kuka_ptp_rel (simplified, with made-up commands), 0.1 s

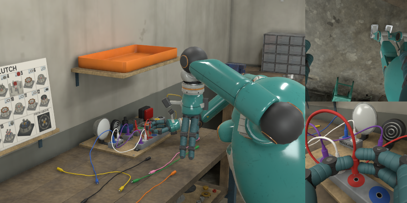R joints 34 87 -57 95 -106 -34 -88, 561 -408 80, 91 40 -11, 41 -91 5, 3, tips 0 -12 130, 12 7 131, -12 9 132. L joints 113 126 -60 134 -51 106 -49, 233 370 325, 0 0 -100, 0 -100 0, 126, tips 0 75 145, 12 -74 147, -12 -74 147. Torso joints 447. Base. Camera 58 1483 752, 24 -93 -26, -97 -25 0

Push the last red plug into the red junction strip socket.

R: PTP_REL {A1 0.13, A2 -0.38, A3 -0.19, A4 -0.53, A5 -0.42, A6 -0.10, A7 0.31}
R: GRIP(0.0)
